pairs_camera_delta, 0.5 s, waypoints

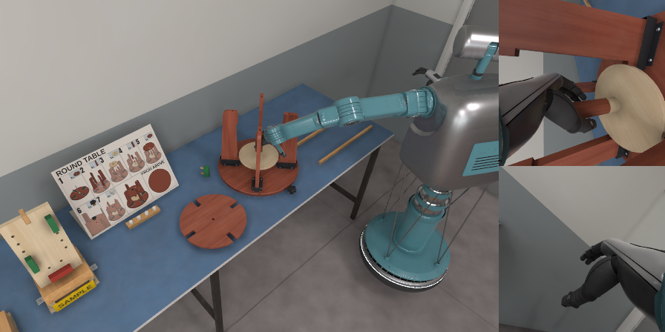R 943 -470 2054, -37 13 92, -31 -95 1, 84, tips 15 -3 124, 21 96 126, 4 96 125. L 46 -107 1636, -59 37 72, -40 64 -65, 45, tips 14 -17 125, 21 -77 126, 4 -76 126. Base. Camera 1216, 2 -72 -70

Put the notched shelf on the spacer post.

R: position x=-7 y=+2 z=-11 rotation rx=-7.6 ry=-1.9 rz=+1.1 grip=-7 thumb thumb_x=+0 thumb_y=+4 thumb_z=+0 index index_x=+0 index_y=-2 index_z=-1 middle middle_x=+0 middle_y=-3 middle_z=+0 | L: position x=+0 y=-14 z=-14 grip=+3 thumb thumb_x=+1 thumb_y=+1 thumb_z=+0 index index_x=+0 index_y=-1 index_z=+0 middle middle_x=+0 middle_y=-2 middle_z=+0
